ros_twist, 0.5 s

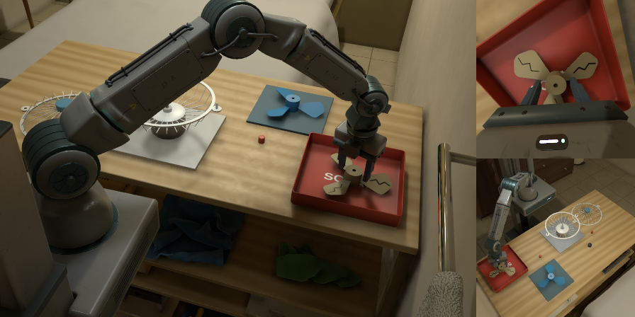R 443 -526 41, 10 -5 -99, -43 -90 0, 58. Base. Camera -529 -448 816, 76 17 -63, 24 -97 4

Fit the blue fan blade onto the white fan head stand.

twist: {linear: {x: 0.048, y: 0.034, z: 0.087}, angular: {x: 0.00, y: 0.00, z: 0.00}}
gripper: {position: 0.058}
cmd_vel: {linear: {x: 0.000, y: 0.000}, angular: {z: 0.000}}
